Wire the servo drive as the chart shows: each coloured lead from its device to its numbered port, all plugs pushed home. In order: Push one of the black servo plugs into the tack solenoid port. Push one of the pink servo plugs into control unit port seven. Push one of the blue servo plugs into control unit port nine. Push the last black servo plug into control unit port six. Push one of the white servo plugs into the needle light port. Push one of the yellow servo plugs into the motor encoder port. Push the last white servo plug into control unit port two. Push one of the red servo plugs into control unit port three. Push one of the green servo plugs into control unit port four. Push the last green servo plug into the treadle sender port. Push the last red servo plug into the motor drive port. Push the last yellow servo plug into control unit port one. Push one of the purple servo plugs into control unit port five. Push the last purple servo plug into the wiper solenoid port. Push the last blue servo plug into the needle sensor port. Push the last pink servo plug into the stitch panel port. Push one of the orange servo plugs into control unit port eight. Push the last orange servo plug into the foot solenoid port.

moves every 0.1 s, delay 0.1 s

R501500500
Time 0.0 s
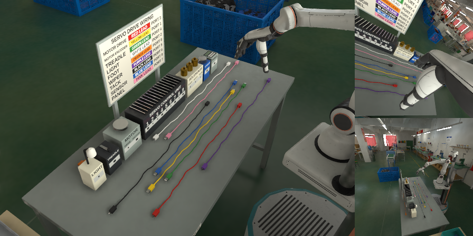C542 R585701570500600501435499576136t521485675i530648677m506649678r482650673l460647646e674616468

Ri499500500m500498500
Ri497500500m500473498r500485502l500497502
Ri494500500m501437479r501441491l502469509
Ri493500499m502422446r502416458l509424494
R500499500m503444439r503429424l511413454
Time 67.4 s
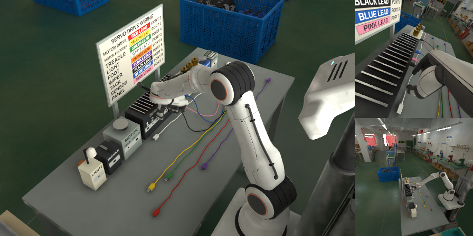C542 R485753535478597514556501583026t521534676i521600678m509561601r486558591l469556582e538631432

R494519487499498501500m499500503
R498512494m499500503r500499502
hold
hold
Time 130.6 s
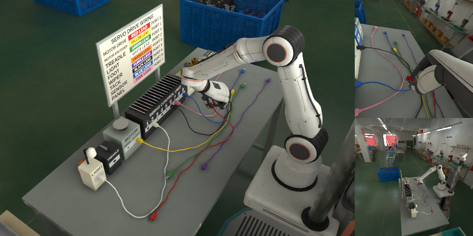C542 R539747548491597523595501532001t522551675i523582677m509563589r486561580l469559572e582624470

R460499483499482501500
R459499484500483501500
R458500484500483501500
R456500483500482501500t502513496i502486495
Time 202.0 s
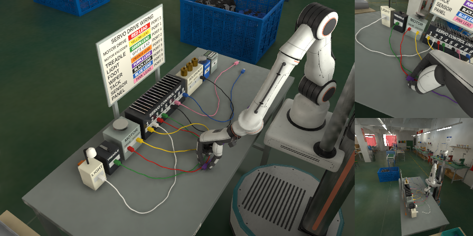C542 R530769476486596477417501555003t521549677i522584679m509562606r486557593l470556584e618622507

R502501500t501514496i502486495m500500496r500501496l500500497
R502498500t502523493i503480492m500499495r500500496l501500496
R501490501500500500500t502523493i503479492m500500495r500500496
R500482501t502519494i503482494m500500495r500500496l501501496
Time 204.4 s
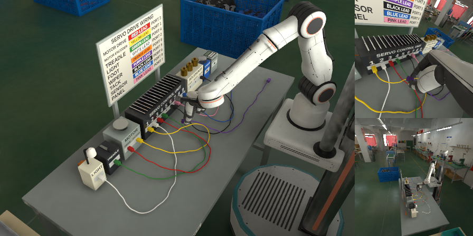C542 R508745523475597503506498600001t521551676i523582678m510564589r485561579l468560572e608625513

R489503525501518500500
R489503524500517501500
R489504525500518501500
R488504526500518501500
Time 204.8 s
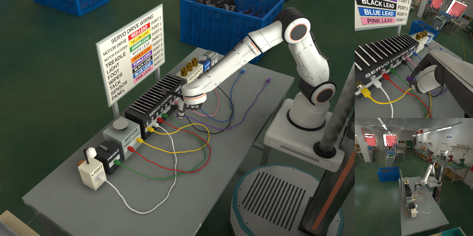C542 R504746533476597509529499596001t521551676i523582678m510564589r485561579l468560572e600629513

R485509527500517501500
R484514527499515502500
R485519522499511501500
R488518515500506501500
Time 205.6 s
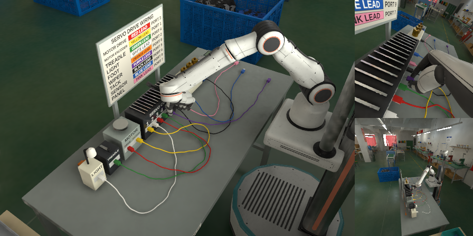C542 R494756548478596514555500584001t521551676i523582678m510564589r485561579l468560572e583643518

Rt502510497i501492497
hold
Ri501491497
R501498500
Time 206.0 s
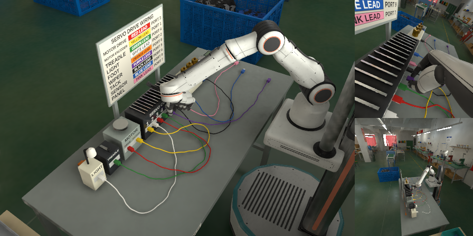C542 R494756548478596514554500584001t521551676i522583678m510564589r485561579l468560572e583643517

hold
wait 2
R501499501
R500499502
R498499503
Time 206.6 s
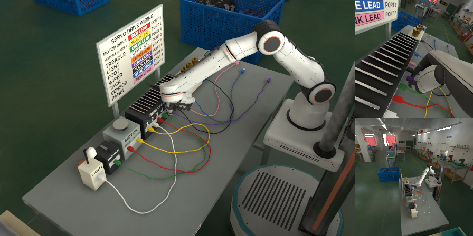C542 R494755548478596514554500584001t521551676i523583678m510564589r485561579l468560572e583643517

R497499503
R497499503
R497499503
hold
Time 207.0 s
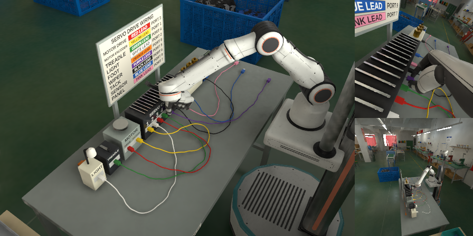C542 R492755549478596514555500584001t521551676i523583678m510564589r485561579l468560572e582644518

Rt503511497i502488497
Rt503513496i502485496
Rt504515495i503483494
Rt504520493i503478492
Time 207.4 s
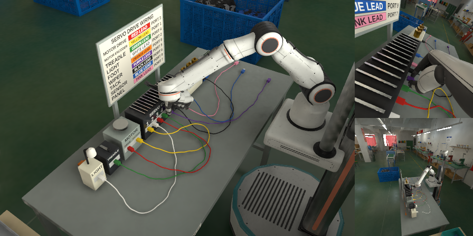C542 R492755549478597514555500584001t520551676i522583679m510563589r485561579l468560572e582644518

R498498501500502500500t505527490i505472489
R497498501499505500500i505472489
R496499501499506500500t505527490
R496499501499506500500i505472488
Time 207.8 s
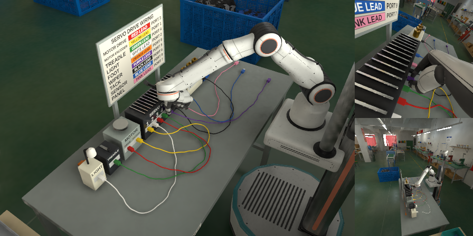C542 R492755549479597514558500582000t520552676i523583678m510563589r485561579l468560572e581645518

R496499501
R496499502500501501500
R495499503
R495498503
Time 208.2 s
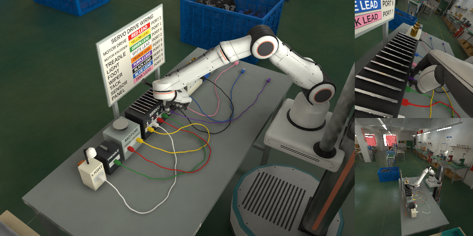C542 R491755549481597515563501578000t520553676i525583679m510564589r485561579l468560572e578648519

R495499503
R495499503t507525491
R495498503
R494498503
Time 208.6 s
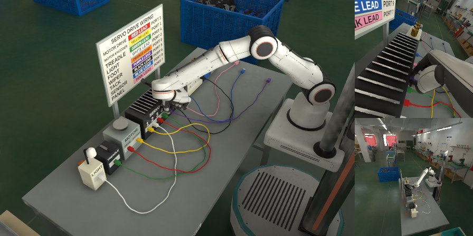C542 R491755550481597515563501578000t520553676i525583679m510563589r485561579l468560572e578648519

hold
hold
R498498501t506519494i501478492
R500498500t502506498i500492498
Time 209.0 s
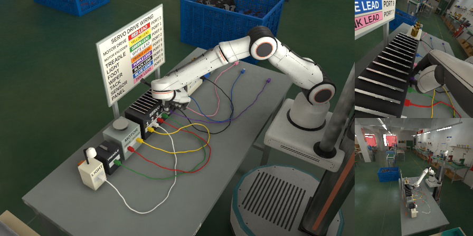C542 R490755550481597515563501577000t520553676i525583679m510564589r485561579l468560572e578649519

R501498500t500499500i501500500
R501498501i501501500
R501494501t500499500i501502500
R503487501501499500500t500499500i500502500
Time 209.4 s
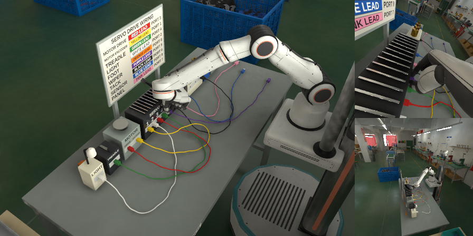C542 R490755550480597515563501578002t519551676i525585679m510564589r485561579l468560572e579648519

R508479504501497499500t500494500i499505500m500499503r500499502l500499502
R513475509502493498500t501488500i498510499m500499508l501496504
R519479517503488497500t501485500i497512499m500497510r500497509l501498506
R522487524504485496500t502489500m499499510r500498506l501499506
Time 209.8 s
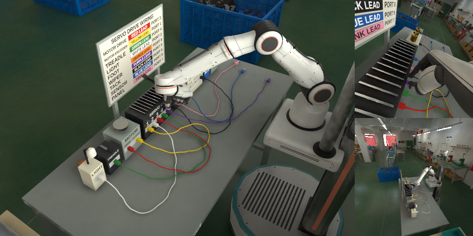C542 R494746553480597516556498583014t520543676i524593678m510562594r486560581l469557575e586639520

R524494529504483496500i498504500m499500508r500497506l501499505
R525498530503482496500m499502505r500498505l501500502
R527499532503483496500t500499501m500500503l500500502
R528500534503483496500m500500502r500500503l500500502
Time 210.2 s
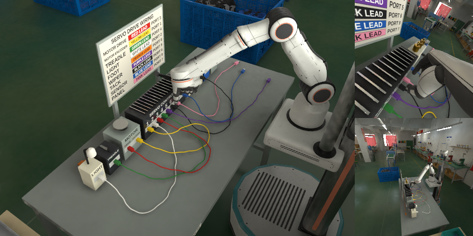C542 R504744565482597515532491594025t521534676i522600678m509562604r486556590l469556580e599630524

R530501537502482496500r500501502l500500502
R532501540501482497500r500501502l501500502
R532500540500483498500r500501502l501500502
R533500540500484498500
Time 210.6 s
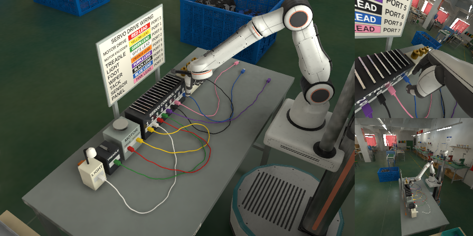C542 R515745580483598513508488599025t521534677i522600678m509561605r486557592l469557582e609624529

R533500540500486499500l501499501
R534501541500487500500
R535501540500488500500l500499501
R536500538499488500500
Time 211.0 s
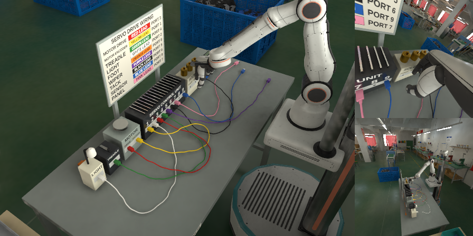C542 R529746597483598508484490598025t521534677i522600678m509561605r486557594l470556584e623619533

R539500533499488500500
R542500527499489500500
R546500522499489500500
R549499518499489500500
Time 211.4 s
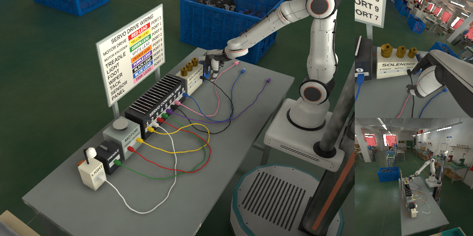C542 R545747611483598502466492594025t521534677i522600678m509561605r486557594l469555585e633617535

R549500514498490500500
R550500513498491500500
R551501513498491500500
R549502513498491500500
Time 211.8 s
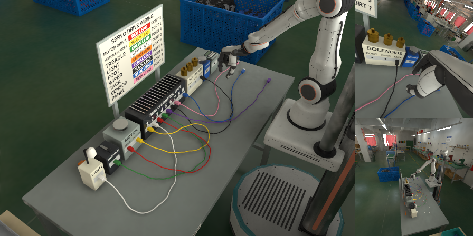C542 R567747618483598496450494587025t521534677i522600678m509561605r486557594l469555585e642616532

R549503513497492500500
R549503514497491499500
R549503514497490499500
R550503514496490500500
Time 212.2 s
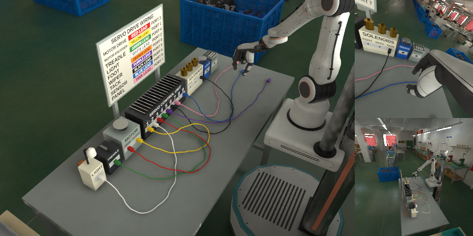C542 R591747624483598490437497578025t521534677i522600678m509561605r486557594l469555585e645616536

R550502514496489500500
R549502515497487500500
R548502515497485500500
R549504515497484500500
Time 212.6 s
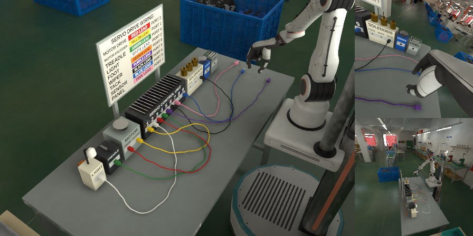C542 R610748629484597484426499567025t521534677i522600678m509561605r486557594l469555585e647618545

R546510514497483500500
R542517513497483499500
R528523509498488499500
R514525505499494499500
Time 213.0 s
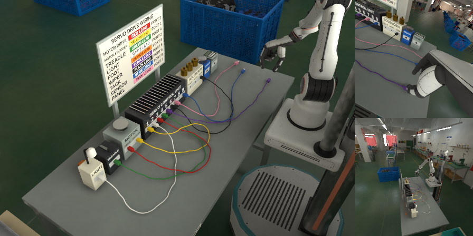C542 R632753635488596476410500544025t521534677i522600678m509561605r486557594l469555585e656626565

R504516502500498499500
hold
hold
R499500500
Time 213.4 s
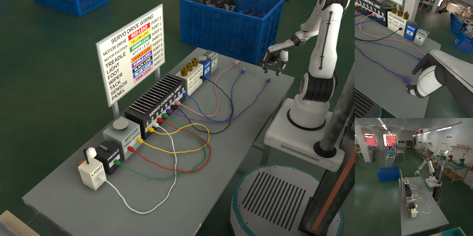C542 R634759636489596475409501541025t521534677i522600678m509561605r486557594l469555585e657628569

R499498500
R499486500500502500500
R500474500500505500500
R500476501500511500500
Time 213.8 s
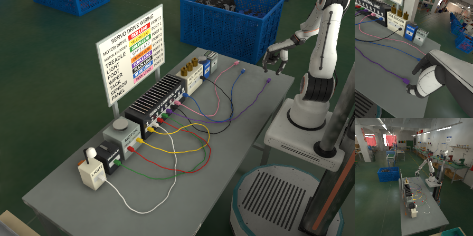C542 R634756636489596476409501542025t521534677i522600678m509561605r486557594l469555585e656627567

R499484502500516500500
R498492502499519501500
R498496502499519501500
R499499502500519501500
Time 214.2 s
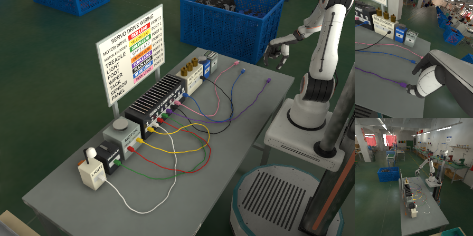C542 R633749637483596478423501564025t521534677i522600678m509561605r486557594l469555585e655622557

R499499502500518500500
R498499502500519500500
R498500502500519500500
R498500502500518500500
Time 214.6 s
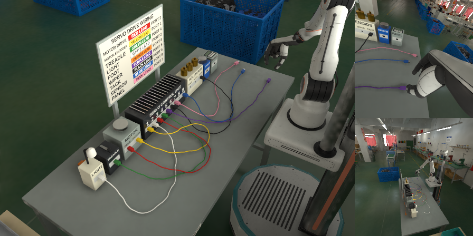C542 R633749639476596483444501583025t521534677i522600678m509561605r486557594l469555585e653619550

R498499502500519500500
R497499502499518500500
R497499502500518500500
R497500503500518500500
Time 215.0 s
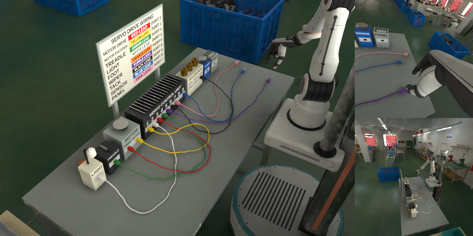C542 R631749640471595489470502595025t521534677i522600678m509561605r486557594l469555585e650617543

R497500502500518500500
R497499503500518500500
R497499503500519500500
R497499503500519500500
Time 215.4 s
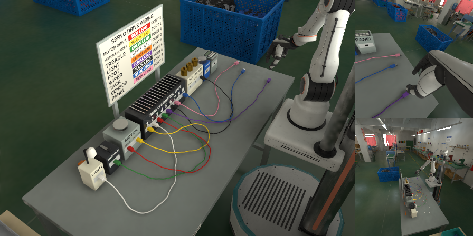C542 R630749642468595497498502600025t521534677i522600678m509561605r486557594l469555585e648616537

R497500503500518500500
R496500503500518500500
R496499503499519501500
R496499502500519501500
